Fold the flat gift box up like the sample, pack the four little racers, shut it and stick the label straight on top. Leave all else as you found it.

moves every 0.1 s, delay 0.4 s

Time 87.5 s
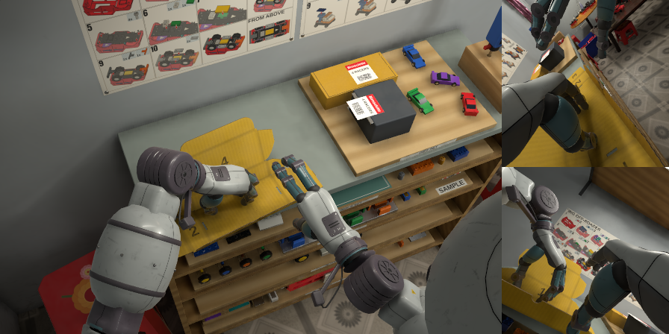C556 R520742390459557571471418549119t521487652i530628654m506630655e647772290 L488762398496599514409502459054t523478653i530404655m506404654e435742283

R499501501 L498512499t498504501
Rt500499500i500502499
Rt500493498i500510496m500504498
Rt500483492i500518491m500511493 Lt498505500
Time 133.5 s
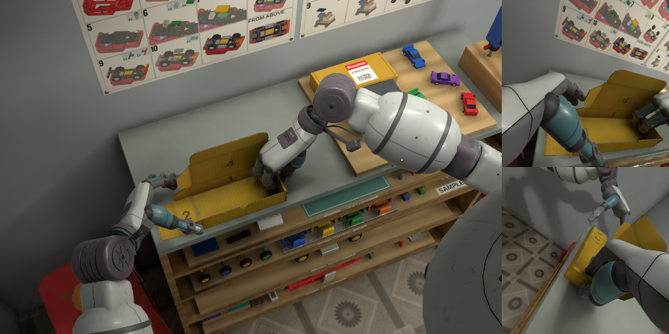C556 R517763415498600505408500462001t522554651i529575654m506575654e641725380 L464751392570563533542501409110t521507653i530377655m506377654e456761246

L521471488509520524500t500490500i500510500m500511500
L535485488510520524500t500490500i500511500m500510500
L545495489510520524500t500492500i500504500m500505500
L554504492509521523500t500498500i500504500m500504500e495496510
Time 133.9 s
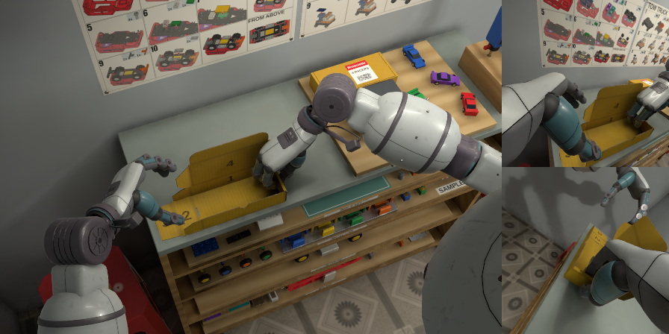C556 R517763415498600505408500462001t522554651i529575654m506575654e641724380 L461732388557578526517520404088t521497654i530388655m506388654e440751249

L560509495509521523500t500498500m500502500e500500517
L563514499509520523500t500501500i500501500m500501500e504504523
L564516503509519522500t500494500i500504500m500502500e508506529
L564518508509519522500t500499500i500501500m500501500e512508536
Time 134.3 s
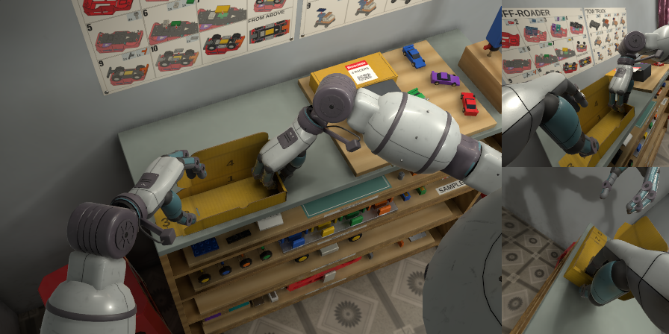C556 R517763415498600505408500462001t522554651i529575654m506575654e641724380 L478729383533591525479533408070t521487654i530397655m506397654e434746251

L562518513509519522500t500497500i500502500m500501500e516508542
L560519519509519522500t500501500i500499500m500499500e520508548
L556520525509519522500e521505552
L548520533509520523500e519500554
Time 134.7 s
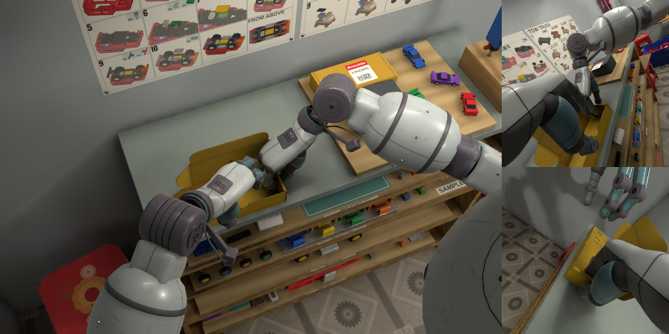C556 R517763415498600505408500462001t522554651i529575654m506575654e641724380 L503736385509595530444530423064t521484654i530400655m506399655e437748263

L536519539509520522500
L521516539507516518500
L508512532505512514500
L501506519503507507500
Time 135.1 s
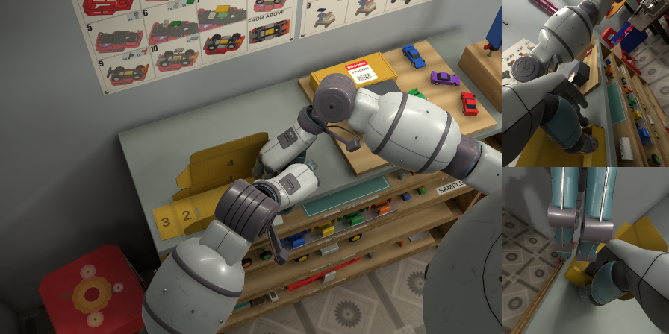C556 R517763415498600505408500462001t522554651i529575654m506575654e640725380 L525744396488590543418515445066t521485654i530399655m506399654e445750284

L499502507
hold
hold
L500502500
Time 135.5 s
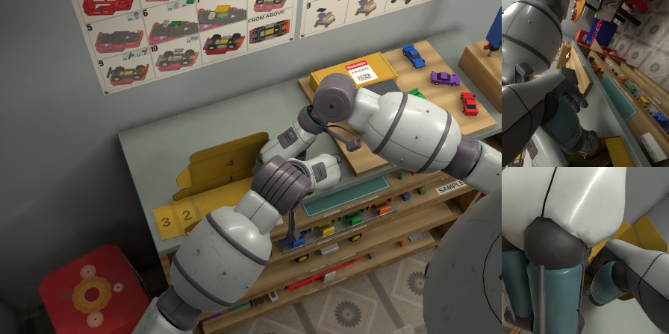C556 R517763415498600505408500462001t522554651i529575654m506575654e641724380 L530749409478582552408500461066t521485654i530399655m506399654e447747297

L500508500500501500500
L499515500
L499513499
L500508499
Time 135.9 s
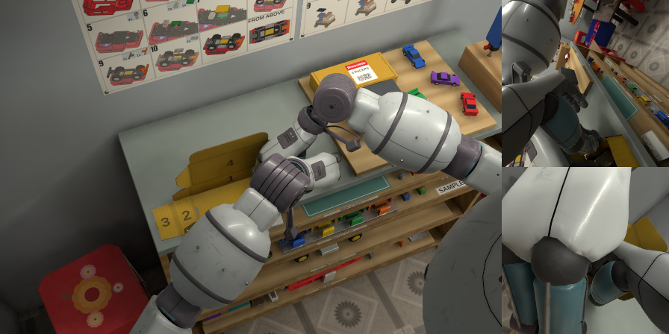C556 R517763415498600505408500462001t522554651i529575654m506575654e641724380 L530749409478582553408500462066t521485654i530399655m506399654e447746297

L500505501
L499503501t505501500
Lt506501500
Lt506501500
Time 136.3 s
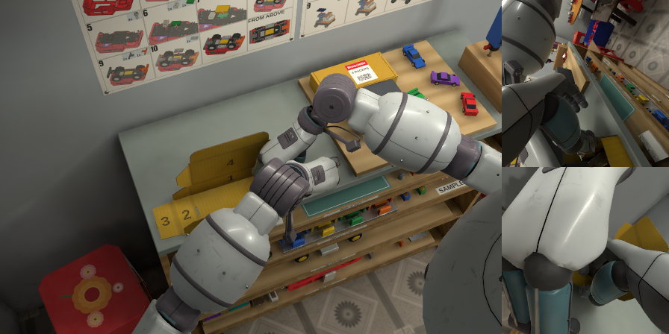C556 R517763415498600505408500462001t522554651i529575654m506575654e641725380 L530752409478582553407500463065t518484653i530399655m506399654e446747296

Lt507502500
hold
L499502500t508502501
L498500500
L496498499t508502501
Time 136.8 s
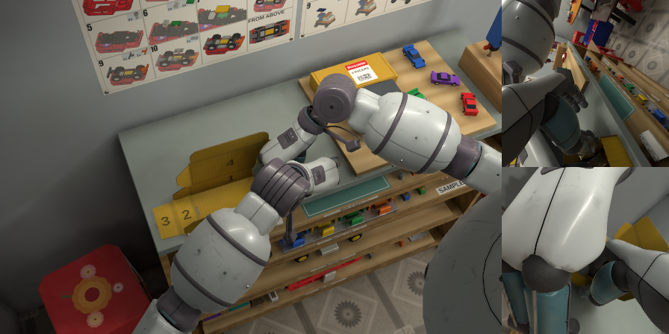C556 R517763415498600505408500462001t522554651i529575654m506575654e641725380 L530752409478582553407499463065t519485653i530399655m506399654e446747296

L497501499
L498505499
L499506500
Lt504503500
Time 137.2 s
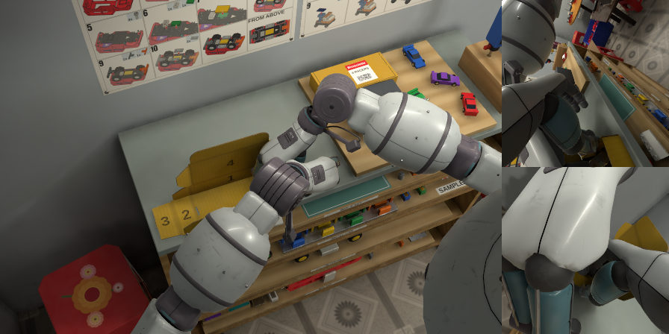C556 R517763415498600505408500462001t522554651i529575654m506575654e641725380 L530752409478582553407499463065t521484653i530399655m506399654e446746296

hold
L499505500500500499500
Lt505504501
L499507500
L499510500
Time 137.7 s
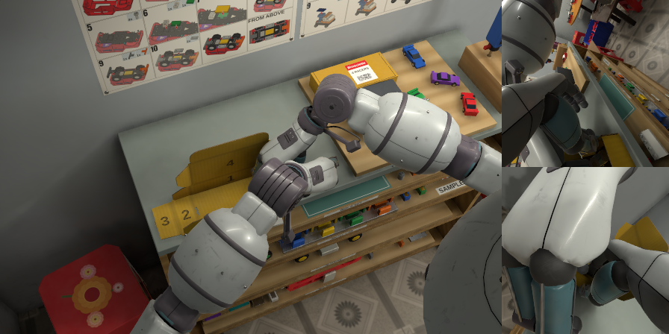C556 R517763415498600505408500462001t522554651i529575654m506575654e641725380 L529752409478582553407499463065t522484653i530399655m506399654e446746296

L499511500
L498511501
L498511502
L498511502t509504501
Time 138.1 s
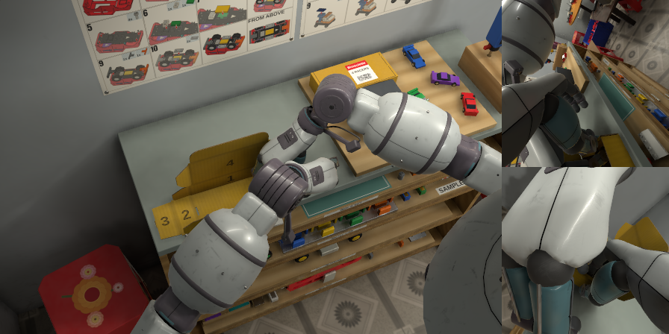C556 R517763415498600505408500462001t522554651i529575654m506575654e640725380 L529752409478582553407499463065t520485653i530399655m506399654e446746296

Rt501519492i501486495m500492496 L498511502t510504501
L497512502
Lt512503501
hold
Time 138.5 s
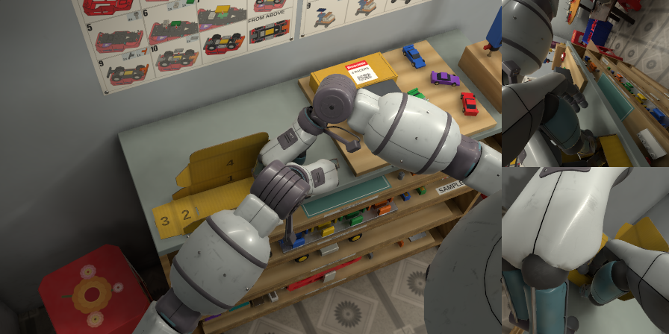C556 R517763415498600505408500462001t522554651i529576654m506575655e640725380 L529753408477581553407498463066t518485653i530399655m506399654e446747295

Lt513503501
Lt514503501
Rt501518492i499487495 L498509501t515505500i500497500m500498500
Rt501516493i499488496 L500500496t515510500i500494500m500494500
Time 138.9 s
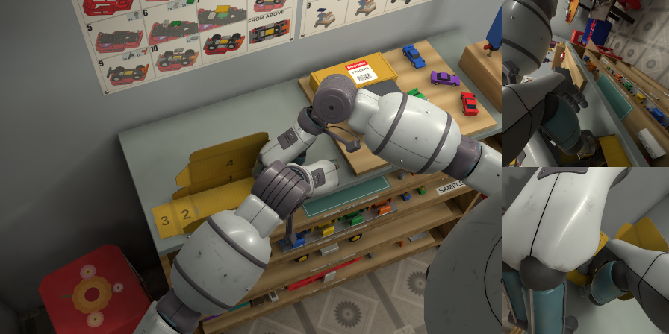C556 R517763415498600505407500462001t522555651i531576654m506576655e640725380 L529753408476581553407498463066t518486653i530399655m506399654e446747295

L502490491t516515500i500491500m500491500
Rt500515494i500489496m500493497 L504481487t515519499i500489500m500489500
L504475483500499497500t506517499i500489500m500489500
Rt500514494 L497482473499494495500t495511500i500489500m500489500
R500501499i499490496m500494497 L488493462497488492500t489505501i500489500m500489500
R501501495500499500500 L477501454496482488500t489502500i500491499m500490500
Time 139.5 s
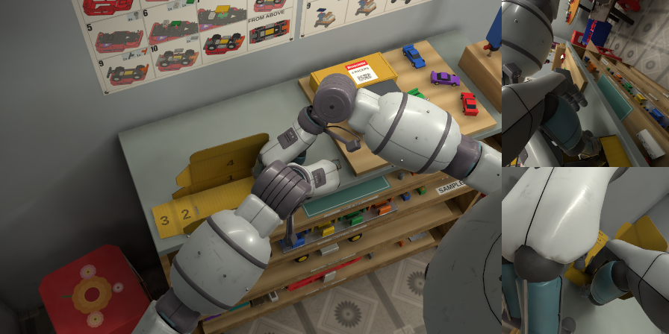C556 R517763415498600505408500462001t523555651i530576654m506575654e641725380 L530752407477582553407498463080t528494653i530393655m506393655e446747295

R503500491500498500500 L469504453495477485500
R505500489500498500500 L462508459494474483500t497500500e495512431
R505501489500498500500 L457510467494473483500i500499500e497508432
R505501489500498500500 L451511474494473483500e498503435
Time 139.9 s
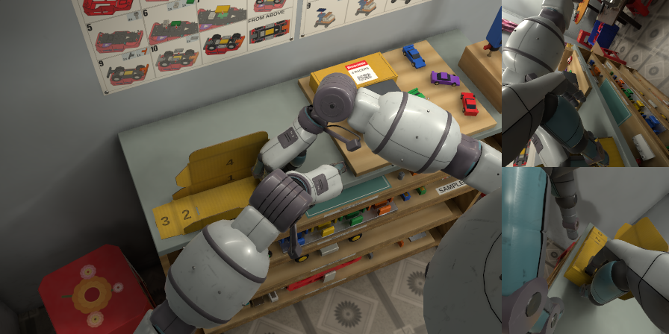C556 R517763415498600505408500462001t522554651i530576654m506576654e641725380 L528745393479585549412506453114t526511653i530376655m506377655e443749283

R504501490500498499500 L451510479494475485500e499499442
R502501494 L466507488496484491500
L487503496498493497500
R501501500
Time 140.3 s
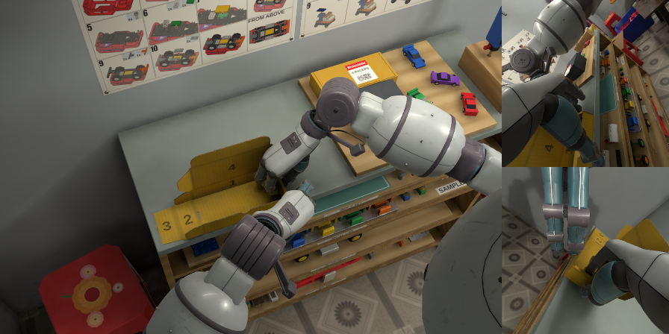C556 R519763410497600505409500459001t522555651i530576654m505576654e644725379 L512748377486593535438520424118t522511653i530373654m506373655e441752255

L501501501
hold
Rt500513495
Rt500506498i500494499m500497499 L487502497499494496500
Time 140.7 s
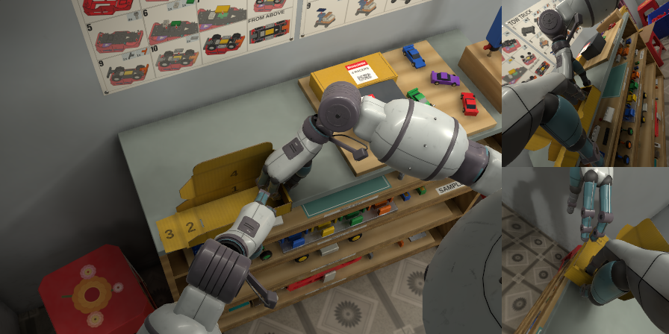C556 R520763408498600505409501458001t522555651i530576654m505576654e644725379 L501750372492595529456522413118t522511653i530373654m506373655e441751245

Rt500500499i500499500m500499500 L464506492497484489500
Rt500499500i500501500m500501500 L446508489495477484500
R499499500 L440508489494474483500
Ri500501500m500501500 L441508494493473483500e513505475
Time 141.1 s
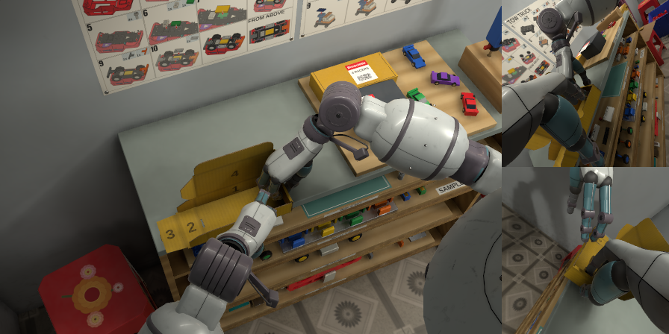C556 R520763408498600505409500458001t522555651i530576654m505576654e644725379 L501750372491596528457522412118t522511653i530373654m506373655e441752244

R500499501t500499500i500501500m500502500 L443508500493473483500
R500495500t500495500i500505500m500505500 L449510509494473484500
R499486499t499482501i500511500m500508500 L457511519494473484500
R498479499t499482502 L470512527494475485500
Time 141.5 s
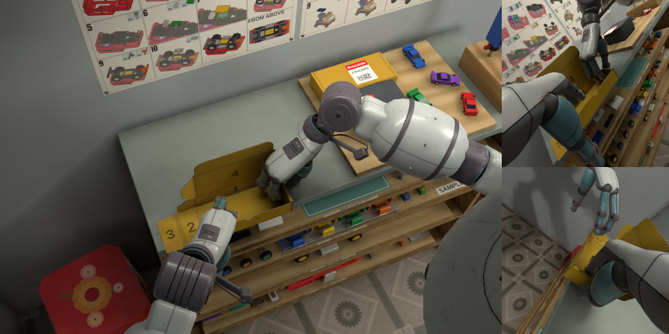C556 R520763408498600505409500458005t522552651i530578654m505577655e644725379 L480753367506598520493521402118t522511653i530373654m506373655e444751230

R498477500 L485512531495481489500
R498477499t500494501i500501501m501500500 L496509526497488494500
R498477499t500497500i500498500 L500504514499494498500
R491482494502501502500i500497500
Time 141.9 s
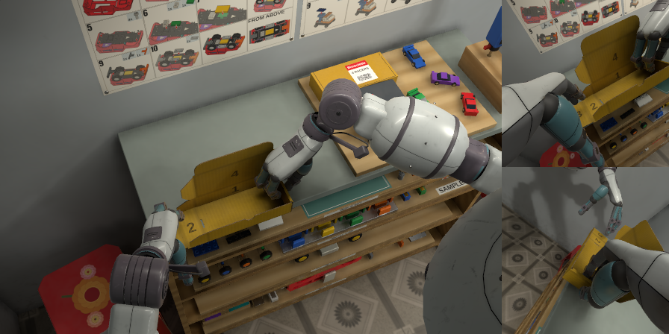C556 R519759408498600505409500458022t522542652i530586654m505583655e644723380 L461757371524596517533509406118t522511653i530373654m506373655e451757235

R479492487506504505500i500497500
R471506483506505505500i500498500
R471519487504503503500i500498500
R479525494i500498500
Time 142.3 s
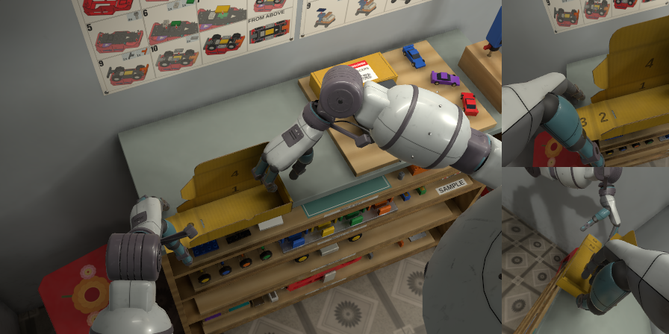C556 R518749408498600506409500458033t521533653i530588654m506585655e643721382 L459760380530594517548501412118t522511653i530373654m506373655e455760243

R489523498
R497519500500500500500
R501518500
R501517500
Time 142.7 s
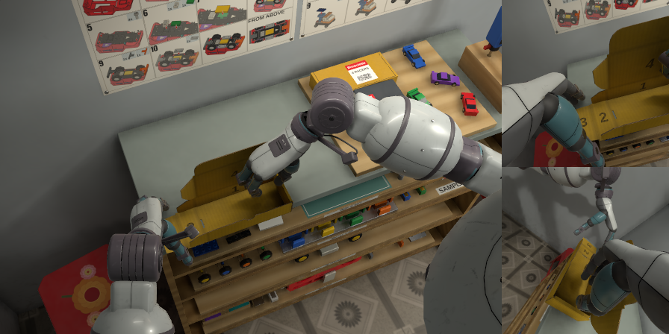C556 R509751403493599512407498462033t521532653i530586654m506584655e639725381 L459760379529594518548502412118t522511653i530373654m506373655e455760243

R500517500
R499514500
hold
hold
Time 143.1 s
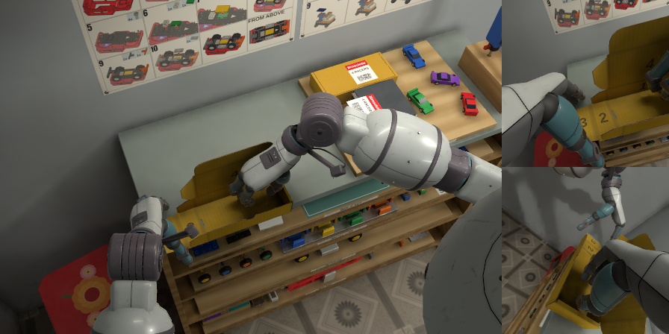C556 R506761402494599512407499462032t521532653i530584655m506584655e637729378 L459760380529594518548502412118t522511653i530373654m506373655e455760243

Ri501502501
hold
Rt501501501
Ri500503501
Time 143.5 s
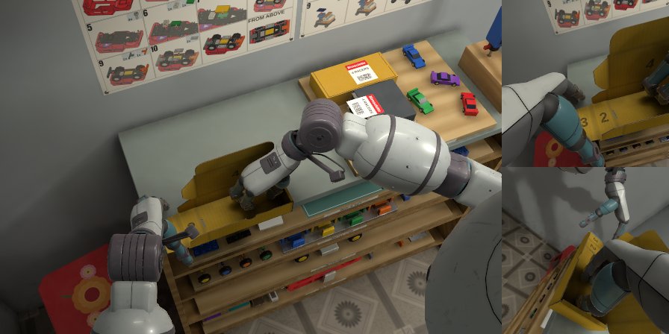C556 R506763402493599513407498462032t521531653i529583654m506584655e637730377 L459760379529594518548502412118t522511653i530373654m506373655e455760243

L499500502
Rt501500500
hold
Ri501503501
Rt502500500i501504501
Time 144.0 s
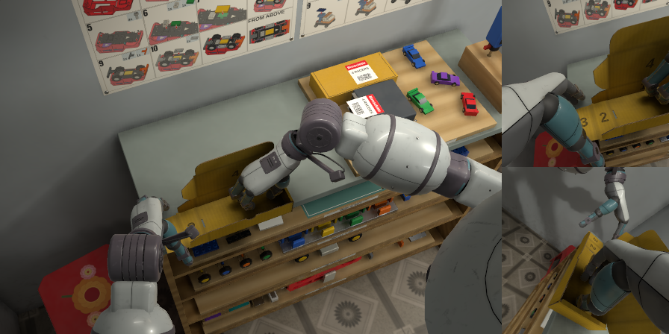C556 R506763402493599513407498463031t521532654i530583654m506584655e637730377 L459760379529594518548502412118t522511653i530373654m506373655e455760243

L501501502t500497501i500502500m500501500
R500511501 L507502506500501500500t500494501i500505500m500505500
L514502512500502500500t500491500i500508500m500508500
R501512500i500505501 L518502515500502500500t500489500i500509500m500510500
L516502515500502500500t500492500i500510500m500511500
L511502509i500510500m500511500
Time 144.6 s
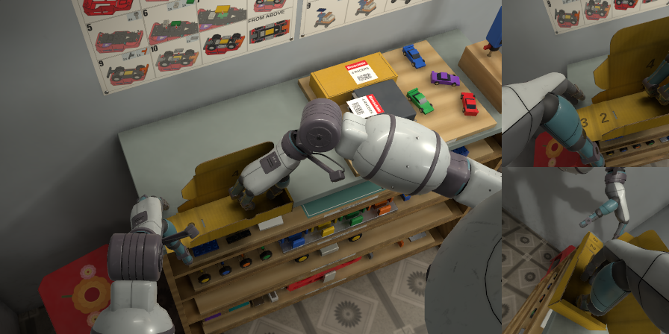C556 R506763402493599513407498462032t521532653i530583654m506584655e637730377 L459760380529594518548502412115t522510653i530375655m506373655e455761244

Ri500505501 L504501504t500498498i500510500m500511500
L501500501502500499500t500495499i500511500m500511500
Lt500491500i500498500m500511500
L500500501t500502500m500511500
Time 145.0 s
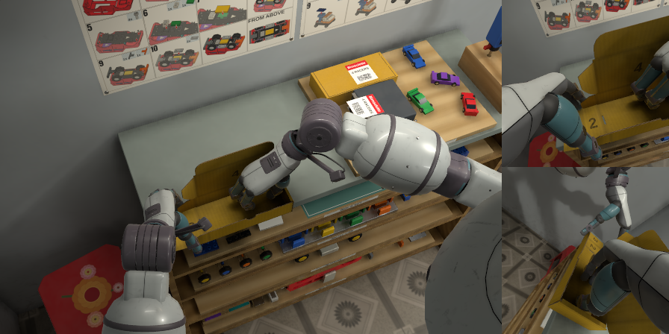C556 R506763402493599513407498462032t521532653i530583654m506584655e637730377 L466761385529594517545502411091t522498654i530387655m506386655e457762250

L501500502501500500500m500511500
Ri500506501 L501501502502500500500t500496500i500504500m500499500
Lt501484500i500510500m500499499
L500501501501500499500t501476499i500515499m500501498
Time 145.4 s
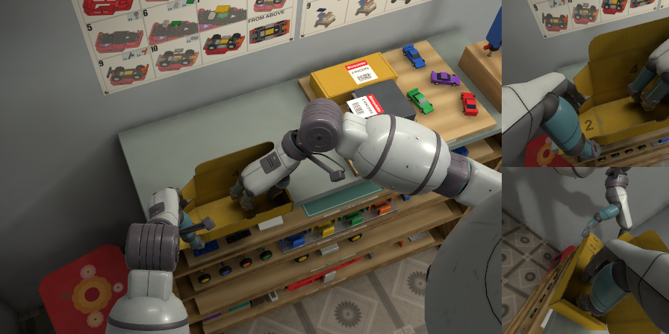C556 R506763402493599513407498462032t521532653i530584654m506584655e637730377 L467760385530594519545503411077t521493653i530393655m506400655e458762249

L500500502501500499500t501478499i500513500
Rt503499501i501506502 L501501502502500500500t501481498i500516499m500509499
L501501502502499499500t501486498i500516498m500511500
L502501502503495491500t501486497i500513497m500512499
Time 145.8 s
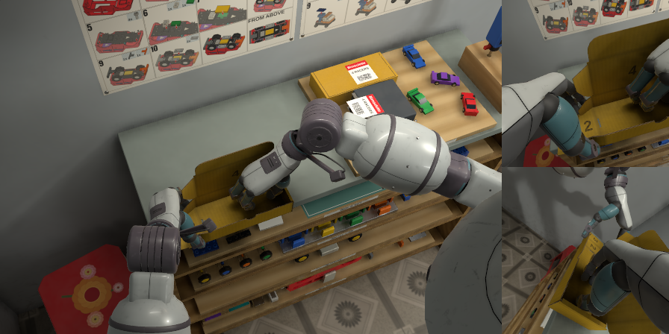C556 R506763402493599513407498462032t521532653i529584654m506584655e637730377 L467760385530593521545505411068t522488653i530396655m506403654e459763248

L504501503505491482500t501488497i500510498
Rt502498500 L506502503505487479500i500507499
R500512500 L506502504504483481500t500498500i500504500m500500501
L507501504503480483500t499505502i500499501m500497501
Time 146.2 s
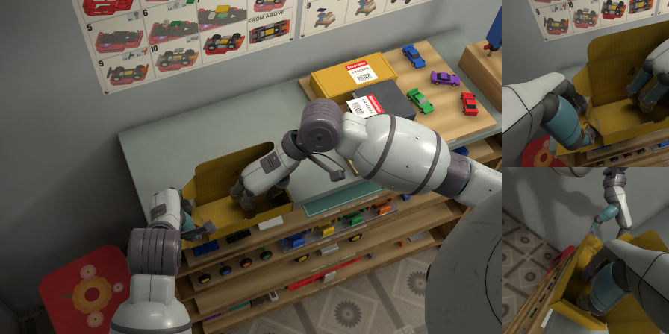C556 R506763402493599513407498462031t521532653i530584655m506584655e637730377 L468760386531592523545507411036t522468652i530412654m506412653e460763247

L509501505503479485500t499507503i500496502
Ri500508501 L511500506502478488500t500507502i500495502m500497501e542511502
L512500507501480490500t500506502i500495501m500498501e525506499
L508501505501487494500t500505501m500498501e511502499
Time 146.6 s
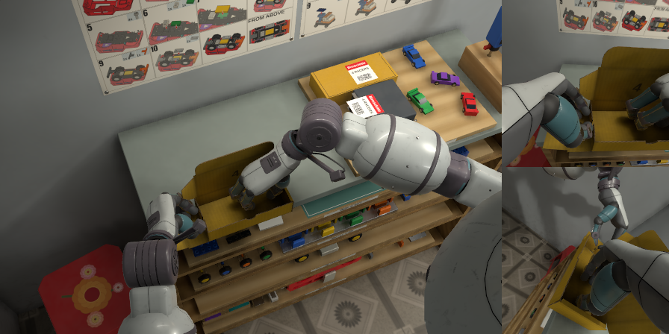C556 R506763402493599512407498462032t521532653i530583655m506584655e637730377 L471760387549578538564497423016t522457650i529422652m506419653e479771245

L503501503t500505501i500497501e503500499
L501501502500499500500m500498500e494499498
Rt503498501 Lt500503500e488497498
L499501502i501498500
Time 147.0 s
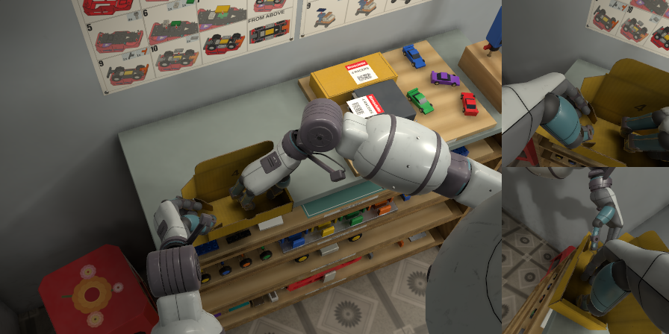C556 R506763402493599512407498462032t521532653i530584654m506584655e637730377 L475759390549569553580487442027t522464652i529418654m506415654e490774246

Lt499502500
Ri501508502
hold
hold
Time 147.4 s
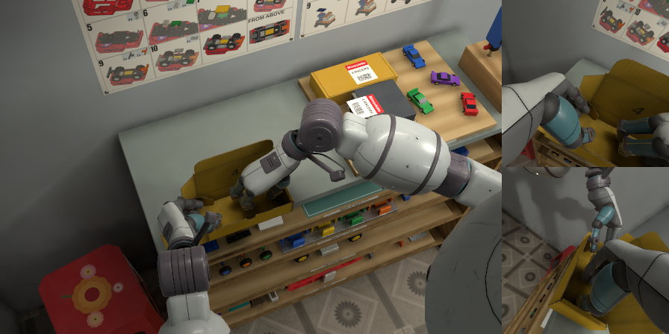C556 R506763402493599513407498462032t521532653i530584654m506584655e637730377 L476759390548568556583486446033t522468653i529416655m506413654e489773245

Ri500508502 Lt500501500
R500512500
Rt502497501 L499502502
hold
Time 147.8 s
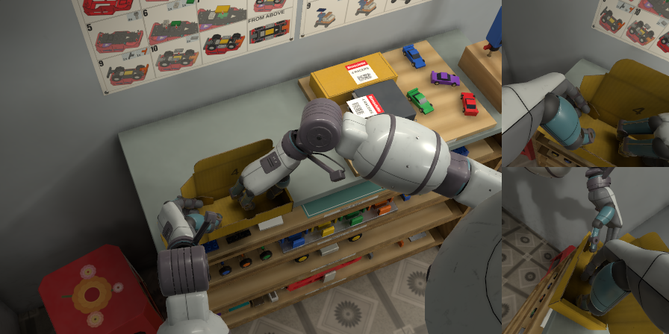C556 R506763402493599513407498462032t522532653i530584654m506584655e637730377 L476759390548568556583486446035t522469653i530415654m506413654e488773245

Ri500509502
hold
hold
L490500496500510505500t499501500i500497500
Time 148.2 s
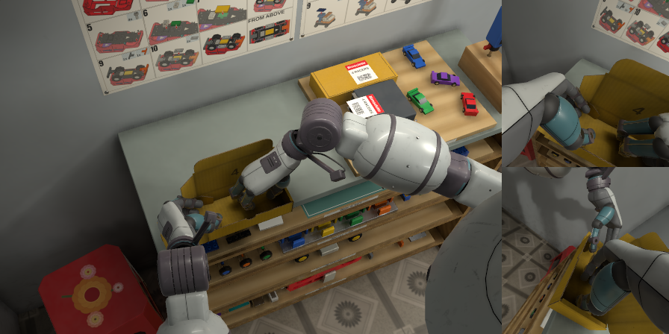C556 R506763402493599513407498462031t521532653i530584655m506584655e637730377 L476759390548568556583486446035t522470653i530415654m506413654e488773245

L481499492500521510500t499503500i500496500m500498500
Ri500509501 L473496490500525514500t498504500i500496500m500497500
Rt503496500 L473495491499525516500i500497500
L475493492499524517500
L477493493500524517500
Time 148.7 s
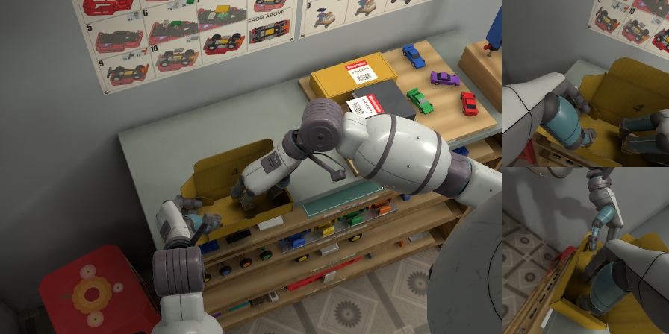C556 R506763402492599512407497462031t521533653i530584655m506584655e637730377 L473758389550571549575492435037t523470653i530413654m506413654e477770242

Ri501510502 L482495491506522516500
L487497490512521515500
L491498488515520514500
Rt502497501 L491498489515520514500
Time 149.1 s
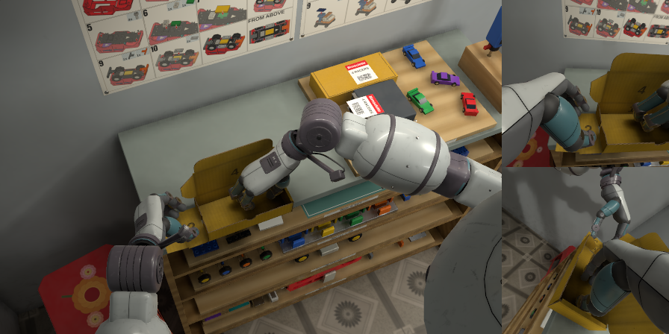C556 R506763402493599512407498462032t521531653i530584654m506584655e637730377 L464756384546582533553504415043t521474653i530410654m506410654e455760238

L492499489515520514500
L492499489515521514500
L492499489515521514500
L492499490515520514500e467454486
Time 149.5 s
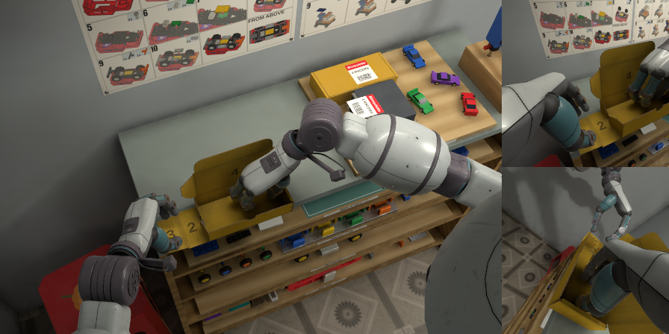C556 R506763402492599512407498462032t522532653i530584654m506584655e637730377 L458755379536587535518531407043t521474653i530410654m506410654e437744225

L491500490514518513500e482472489
L492500491513517512500e504501492
Ri500510502 L494500494509513508500
hold
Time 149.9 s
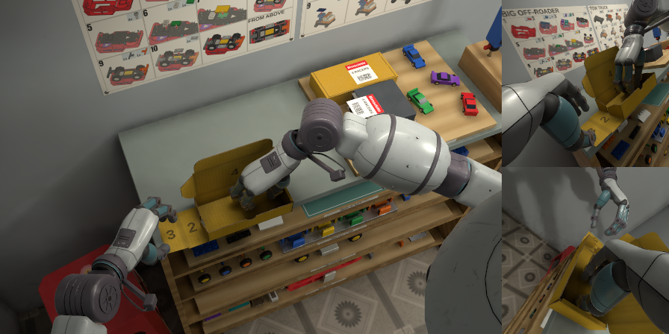C556 R506763402492599512407498462032t522532653i530584655m506584655e637730377 L455754374528585545483550415043t521474653i530410654m506410654e424726217

hold
L500502501500500500500
Rt502496502
hold
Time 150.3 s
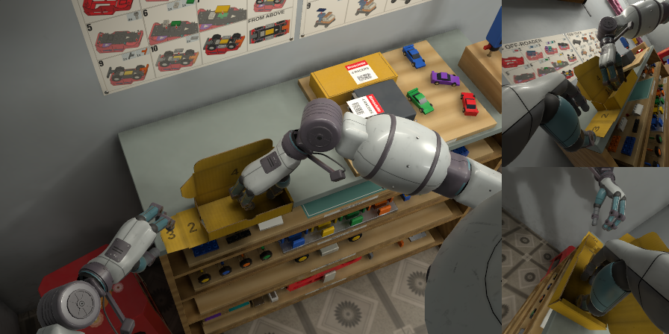C556 R506763402492599512407498462032t521532653i530584655m506584655e637730377 L453753372526582551462557427043t521474653i530410654m506410654e426727215

hold
Ri500510501 L498507500503503497500
L498516498510508492500e534538502
Rt502495500i500509501 L498523497515512489500e550555509
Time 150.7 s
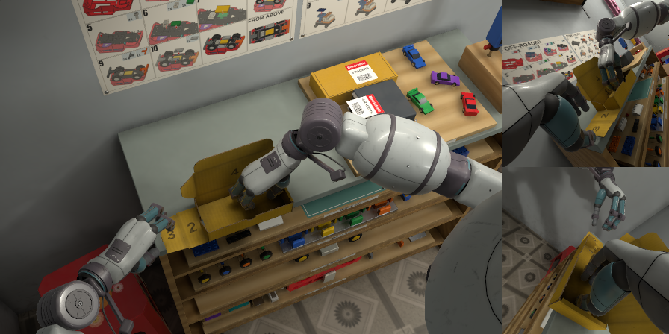C556 R506763402493599512407498462032t522532653i530584655m506584655e637730377 L453753371526582551462558427043t521474653i530410654m506410654e426728214

L498525497518513487500e555557519
Ri500506501 L502523500517513488500e547546526
L511517505512510491500e530530525
L517508509507507494500e515516520
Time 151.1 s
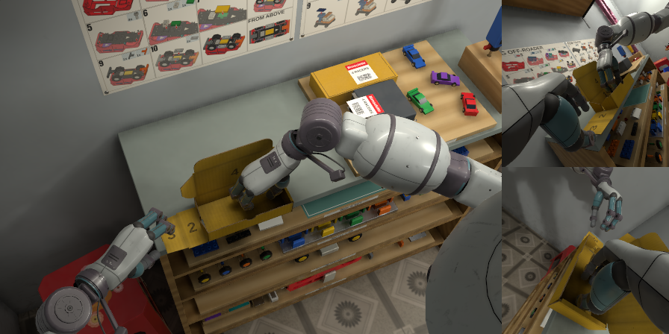C556 R506763402493599513407498462033t521532654i530587655m506584655e637730378 L453758370538572558461569439043t521474653i530410654m506410654e438741216

Ri501506501 L517498509503504497500e505507513
Ri501505501 L512488509501503499500
L506479510500503499500
L504472514499506501500
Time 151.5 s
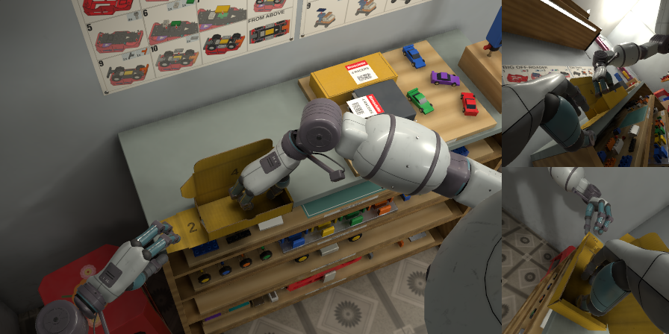C556 R506763402493599512407498462034t521531653i529586655m506584655e637730377 L457763372555554563464584459043t521474653i530410654m506410654e452755225

Ri500504501 L506469520496513504500
L511470525494518507500t498497500
Ri501503501 L516474526493518509500t499498500e457472549
Rt502497501 L522478524493517511500
